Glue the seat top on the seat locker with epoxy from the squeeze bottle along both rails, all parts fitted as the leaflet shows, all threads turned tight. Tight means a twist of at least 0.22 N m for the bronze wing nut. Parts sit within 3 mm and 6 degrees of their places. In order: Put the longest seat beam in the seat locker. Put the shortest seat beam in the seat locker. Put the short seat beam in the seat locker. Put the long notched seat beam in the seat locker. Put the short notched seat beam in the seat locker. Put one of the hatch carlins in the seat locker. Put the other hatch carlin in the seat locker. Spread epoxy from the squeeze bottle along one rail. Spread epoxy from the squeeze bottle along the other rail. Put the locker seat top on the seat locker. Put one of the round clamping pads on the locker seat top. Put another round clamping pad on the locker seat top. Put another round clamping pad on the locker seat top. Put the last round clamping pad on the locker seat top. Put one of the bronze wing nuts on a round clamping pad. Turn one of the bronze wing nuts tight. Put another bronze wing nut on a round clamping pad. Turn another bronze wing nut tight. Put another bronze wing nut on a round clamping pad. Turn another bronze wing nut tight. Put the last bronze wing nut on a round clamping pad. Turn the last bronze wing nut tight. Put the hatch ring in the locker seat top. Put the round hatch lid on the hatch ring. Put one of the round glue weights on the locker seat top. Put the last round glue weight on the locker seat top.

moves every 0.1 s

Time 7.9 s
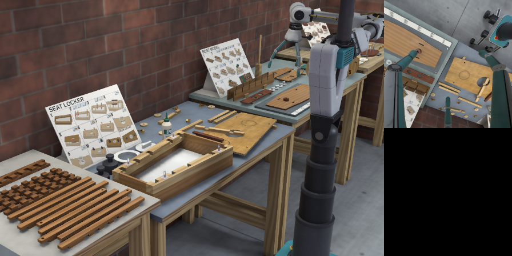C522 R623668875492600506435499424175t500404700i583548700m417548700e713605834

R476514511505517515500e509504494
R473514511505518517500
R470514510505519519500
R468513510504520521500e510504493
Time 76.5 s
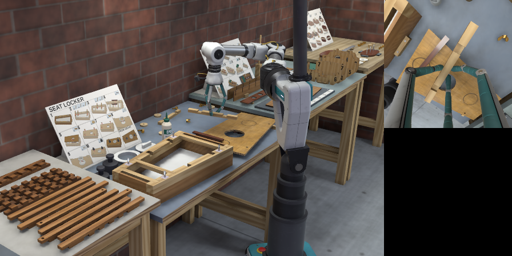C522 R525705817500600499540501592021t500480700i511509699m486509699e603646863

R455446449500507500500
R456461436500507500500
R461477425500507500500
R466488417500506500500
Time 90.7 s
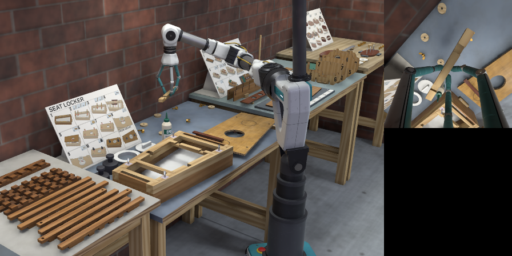C522 R474691837499600500596501473021t500479700i511509699m487509698e555649859

R505494403499475499500e467502487
R505497402499474499500
R505498402499474500500i497495499m502497500
R505498402499473500500
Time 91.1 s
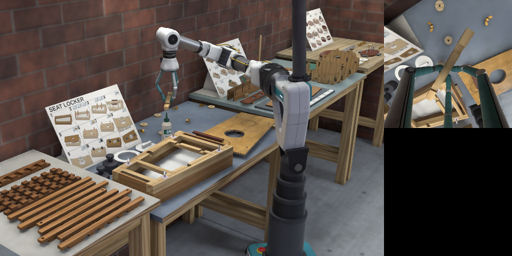C522 R475690807500600500600500499021t500479700i511509699m487509698e543649854

R504498402499473500500e450499470
R504499402499473500500e450490466
R505499402499474500500e451480462
R505498403499474500500e451479457
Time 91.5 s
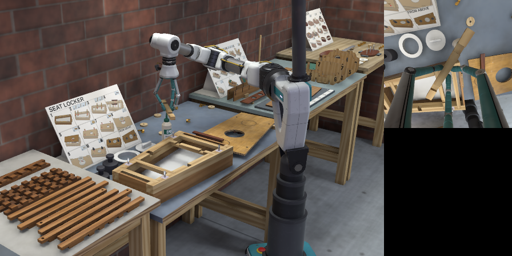C522 R476690777500600500596500527020t500479700i511508699m487509699e527647843

R505498403499474500500e451477451
R505499403499474500500e451479444
R505502403499473500500m501496499e453485440
R505507404499473501500e455491434
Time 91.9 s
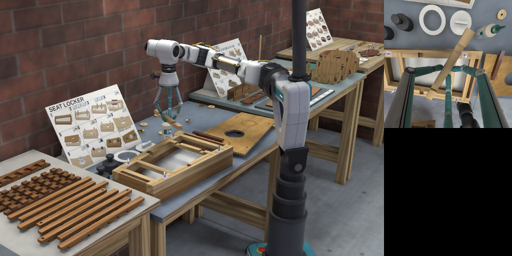C522 R477690747500600500585500553020t500479700i511508699m487508699e511640826

R505519408499472501500
R504532416499472501500
R504544434499476501500
R503551454499482501500
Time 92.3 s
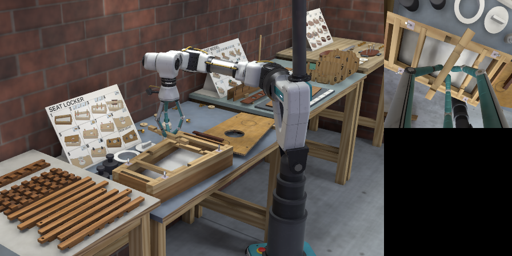C522 R478698721500600500566500575020t500479700i511508699m487508699e499642806

R503546475499489501500i499495499m501497499
R502537488
R501522496
R501511498
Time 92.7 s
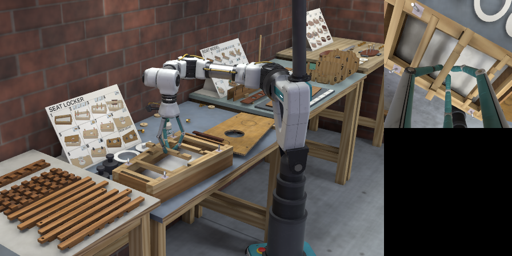C522 R479711715499600499558501581021t500479700i511508699m487508699e497648802

hold
hold
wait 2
R502500500
R502502500
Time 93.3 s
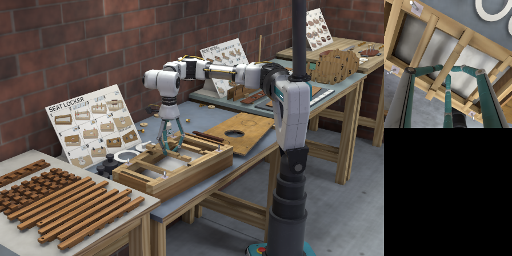C522 R479712715499600499558502581021t500479700i511508699m487508699e497649802

R502505500
R502506499
R502507499
R502507499
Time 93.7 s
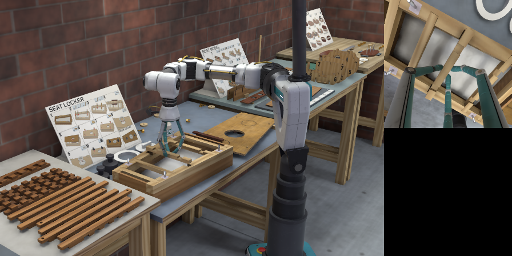C522 R479714715499600499558502581021t500479700i511508699m487508699e497650802

R501507499
R501507499
R501507499
R501507499
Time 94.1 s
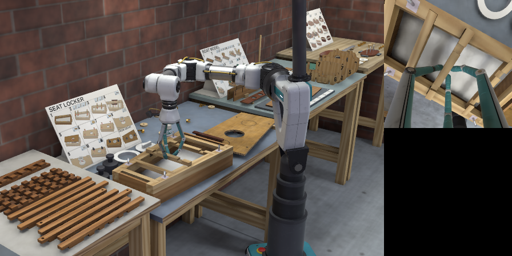C522 R479716715499600499558502581021t500479700i511508699m487508699e497651802

R501507499
R501507499
R501507499
R501507499
